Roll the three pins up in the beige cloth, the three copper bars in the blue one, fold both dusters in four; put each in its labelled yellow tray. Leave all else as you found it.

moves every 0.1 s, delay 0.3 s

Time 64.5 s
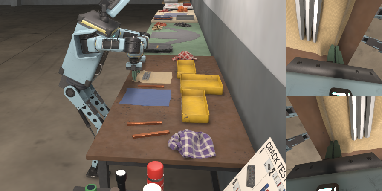C522 R480679768500600500599500486002e481600695 L485680814500600500400500509002e497625892

R508483499501500506500 L508483500501500506500
R510485499501500508500 L510485499501500508500
R512487498501500509500 L511487498501500509500
R513489498501500509500 L512489499501500508500
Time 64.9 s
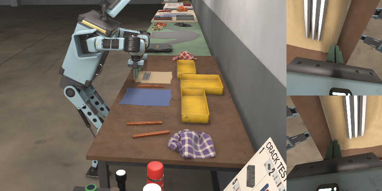C522 R482673767495600501599505486002e481598694 L488674814494600500401494509002e497623892

R513492498501500509500 L513491499501500508500
R512494499501500509500 L513494498502500509500
R512496498501500508500 L512496498502500509500
R513497498501500508500 L513497499501500509500
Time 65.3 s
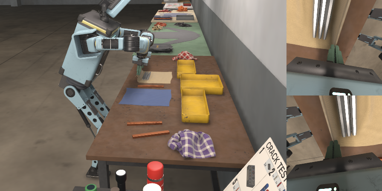C522 R488668767482598502597518486002e480596693 L493669814482598502402482509002e498620891

R514498498501500509500 L514498499501500508500
R515500498500500509500 L514500499501500508500
R516503498500500509500 L515502498501500509500
R516505498501500508500 L516505498501500509500
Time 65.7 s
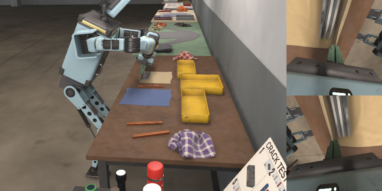C522 R493666766469595504594531487002e481598694 L499667813469595503405469508002e500620888

R515506498501500508500 L516507498501500509500e505497487
R514508498501500508500 L515508499501500508500e506493487
R513510498501500508500e507510514 L514509499501500508500e504498486
R512511498501500508500 L512510499501500508500
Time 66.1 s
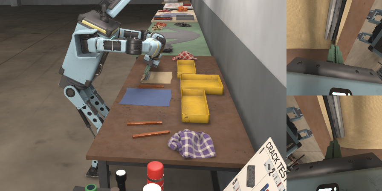C522 R500667765457590505589543487002e483602698 L505668812456590505411456508002e501621883

R510510498500500507500 L509510499501500507500
R507508498500500505500 L506508499501500505500
R503504499 L503504500
hold
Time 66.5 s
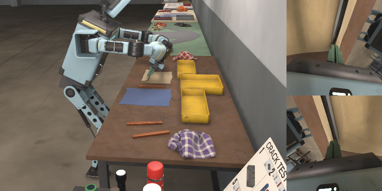C522 R505671765446584507583554488002e486607704 L511672811445584506417445507002e503621877

R500500500500500500500
R500500500
L501501500
R502501500 L503501500
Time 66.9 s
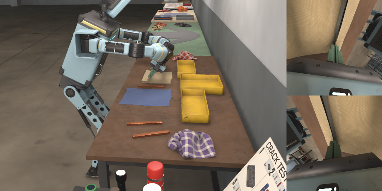C522 R507672765444582507581557488002e487609706 L512674811443582506418443507002e503622874

R505502499 L505501500e502494496
R506502499500500501500 L506501499e503491495
R505502499500500501514 L506501499500501500514e502492495
R503501500 L503501500
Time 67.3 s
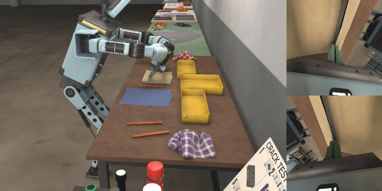C522 R507673765443582507581557488002e487609706 L513674811443582506418443507002e503622874

hold
hold
hold
hold
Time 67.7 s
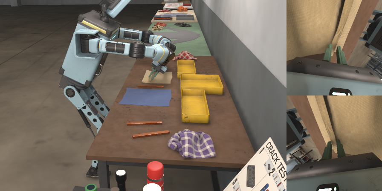C522 R509673764443582507581558488016e487610708 L515674811443582507419443508016e504619872

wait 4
R506500499500500498500 L506500499500499498500
R513500498500500496500 L513500498500499497500
R520499498499500494500 L520499497499500495500
R524498497499500493503 L524498496499500493503
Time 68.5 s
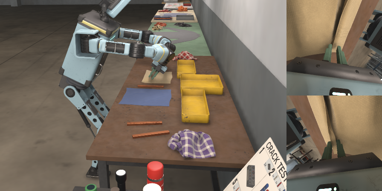C522 R509673764443582507581558488016e487610708 L514674811443582507418443508016e504619872

R524495497499500491500 L524495496499499490500
R522493497499500488506 L521493497499499488504
R519490498498500487500 L519490498498500487500
R518489497498500487503 L519488498498500487500e502485504
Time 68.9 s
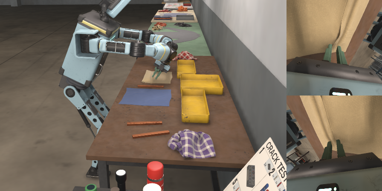C522 R517673763449586506585551488016e488609711 L522674810449586506414449507019e504618869

R519490497498500487500 L519490497499500488500e501486503
R519493496499500487500 L519492496499500487500e501489502
R518495496499500488500 L518495495498500487500e500492503
R516496496498500488500 L517496496498500487503
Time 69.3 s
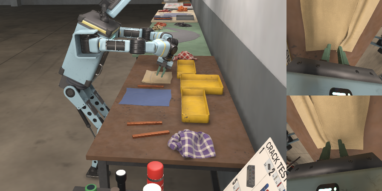C522 R526669762466594504593534487025e488604710 L531670809466594504407465508023e505613870

R515498495498500487500 L516499496499500487500
R515500495499500488500 L516499495499500488500
R513500496499500490500 L514499495499500490500
R509500497499500493500 L510500497499500493500
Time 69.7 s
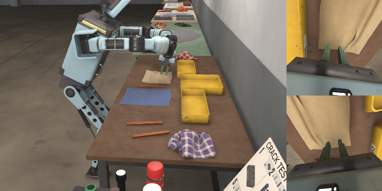C522 R533666761484599502598516486025e487600708 L539667807484599502402484508024e505609871

R504500499499500496500 L505500499499500496500
hold
hold
hold
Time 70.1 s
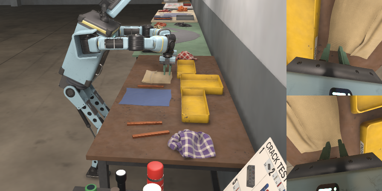C522 R539666759499600500599501486025e486598705 L545667805499600500400499509026e505608872

R502521499e501508502 L499522500
R503539499e503518505 L499540500
R502531499e502516503 L500532500501501501500
R501509499e500505500 L501509500
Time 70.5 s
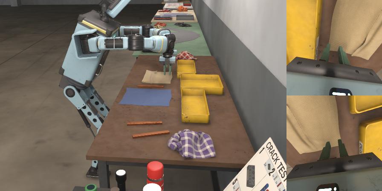C522 R539666759500600500599500486025e486598705 L545667805500600500400500509026e505608872

Re499499499 L499500500500500500500
R499500500
R500501501
R501502501 L501503501
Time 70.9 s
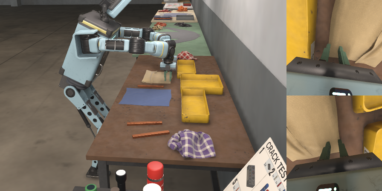C522 R540677758500600500599500486025e487603706 L545678805499600501400499509026e505613871

R500502500 L500504500
R500503500 L500504500
R500503500 L500504500
R500503500 L500505500
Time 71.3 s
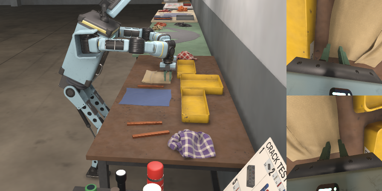C522 R540677759500600500599500486025e487603707 L545679805499600500400499509026e505613871

R500503500 L500505500
R500504500 L500507500500500500497
hold
L500506500500500501490
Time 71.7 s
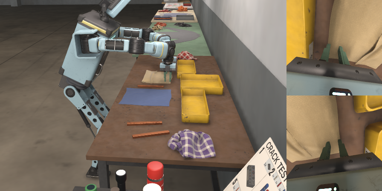C522 R540678759500600500599500486025e487604707 L545680805500600500400500509026e505614871

hold
L499506501500500501509
R500503500
hold
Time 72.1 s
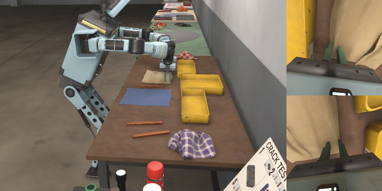C522 R540678759501600500599499486025e487604707 L545680805500600500400500509016e505614871

hold
hold
hold
R499503500501500501495 L500506501501500500495
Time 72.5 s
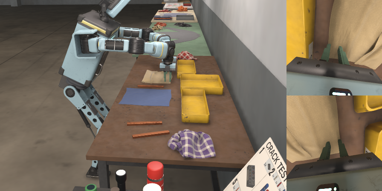C522 R540678759501600500599499486025e487604707 L545680805500600500400500509025e505614871

R499503500501500501490 L499506501501500500490
R498503500
R498503500500500500497 L498506501500500501497
R498503500 L497506501
R498503500500500501495 L497506501500500501495
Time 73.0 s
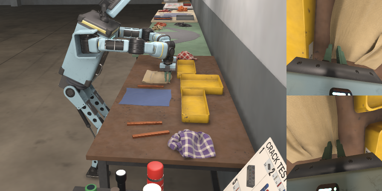C522 R540678759500600501599500486016e487604706 L545680805501600500400501509015e505614871

R497503500 L496506501
R497503500 L496506501
R497503499
hold
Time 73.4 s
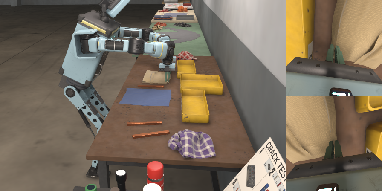C522 R539678759500600501599500486006e487604706 L544680805501600500400501509006e505614871

hold
R500503499499500501495 L498506501501500501495
R499503499 L497506501
R499503499500500500500
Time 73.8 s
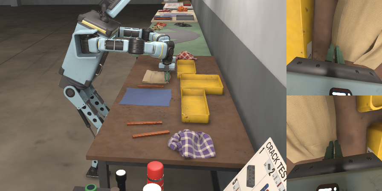C522 R538678759500600501599500486006e486604705 L544680805501600500400501509006e504614872

hold
hold
hold
hold
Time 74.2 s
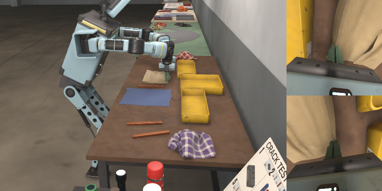C522 R538678759501600501599499486002e486604705 L544680805501600500400501509002e504614872

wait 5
R498497500 L497500500
R497490500 L496493501
R496480500 L495482501500500500500
R494474501500500499500 L493473501499500499500
R491472501 L490471501
R488473501499500499500 L489473501500500499500
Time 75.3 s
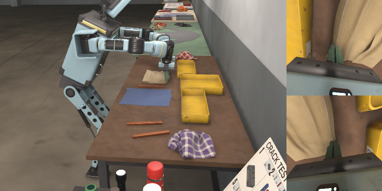C522 R538675759500600501599500486002e486602705 L543678806500600501400500509002e504614872

R486475501 L486475501500500499500
R484476502500501499500 L484476502500500499500e499485509
R482477502 L482478503500500499500
R480479502500500499500 L480480503
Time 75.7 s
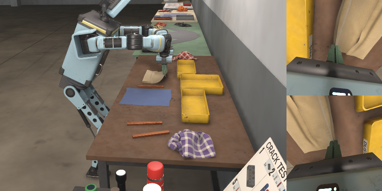C522 R533664759502600500599498486002e484596701 L538666806502600500400502509002e504609876

R478482503e493484493 L478481503500500499500
R476485503500500499500 L476484503
R475486503 L474487503500500499500
R474489503 L473490503
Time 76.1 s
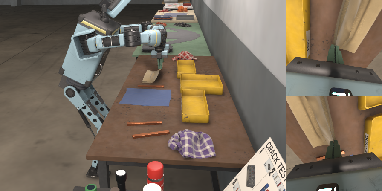C522 R525654760504600500599496485002e481590697 L530656807504600499400504509002e503603881

R473492504499500499500 L473492503500500499500
R472495504 L472495503
R471497504 L472498504500500499500e497494508
R471500503500500500500 L471500504
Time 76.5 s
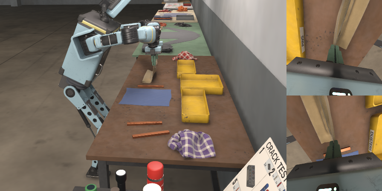C522 R514648762506600500599494485002e478585693 L519651808506600499401506509002e502600885

R471503503500500499500 L472503503500500499500
R472506504500500499500 L472507503
R473509504500500499500e499498500 L473509503500500499500
R474512503500500499500e500500501 L474512504
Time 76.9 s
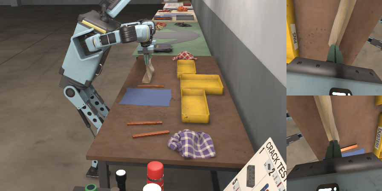C522 R501648763507600499599493485002e476582691 L506650810507600499401507509002e501598888

R475515503500500499500e502504501 L475516503500500499500
R477518503500500499500e503504501 L478518503500500499500
R479520502500500499500e505507505 L480520502500501499500
R481522502500500499500e506509505 L482522502500500499500
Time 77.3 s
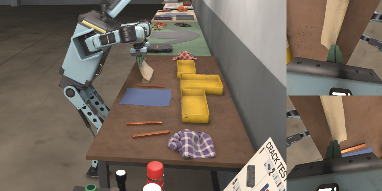C522 R490652765510600499598490485002e475582690 L495654811509600499401509509002e501600889

R484524502500500499500e508511507 L484524502500500498500
R486527501500499499500 L486528502
R491526501 L491526501
R493527501500500499500 L494527501500500499500
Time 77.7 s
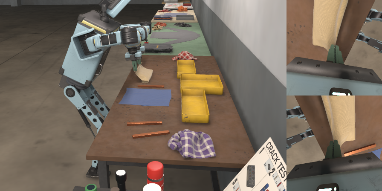C522 R481661765511599499598489485002e477584692 L486663812511599499401511509002e501604888

R496523500 L497523500
R498516500500500499500 L498516500499500499500
R499508500 L499508500
R499503500
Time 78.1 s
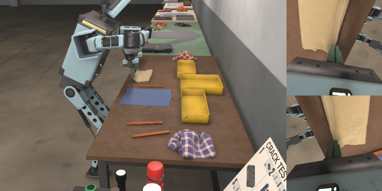C522 R477673766513599499598487486002e480592694 L483675813513599499401513509002e501612886

hold
R500500500
hold
R500500500500500500516 L500500500500500500516
hold
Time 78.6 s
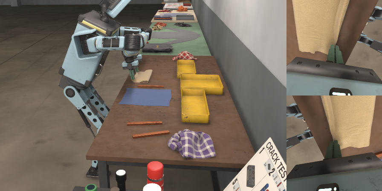C522 R477676766514599499598486485002e481596695 L482678813513599498401514509002e501615886

hold
hold
hold
hold
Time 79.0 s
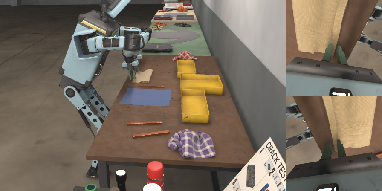C522 R477676766514599499598486486018e481596695 L482678813513599498401514509018e501615886

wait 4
R494493498500500501500 L495493501501500501503
R489484495500500503510 L490485501501500503519e502488498
R492472487500500507500 L493473500501500507500
R497464478500500510514 L499466497501500510514
R499467467500497508500 L504471490501500508500
